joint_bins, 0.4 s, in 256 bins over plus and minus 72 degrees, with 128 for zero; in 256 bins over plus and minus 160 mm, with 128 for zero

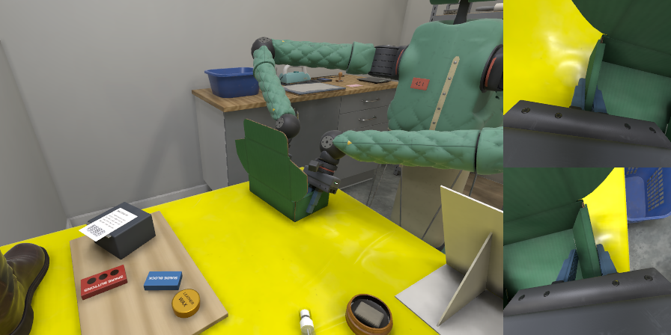R joints 101 49 -124 116 53 -57 -96, 762 -241 785, 47 -1 -88, -3 -100 0, 35. L joints 84 26 -102 107 52 -75 -92, 770 -29 778, 45 0 -89, -2 -100 0, 9. Torso joints 596. Base. Camera 1334 440 1267, -54 -72 -44, -80 60 -1

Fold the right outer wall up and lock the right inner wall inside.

127 131 130 128 129 128 124 0 128 128 128 128 128 128 128 11 129 128 128 128
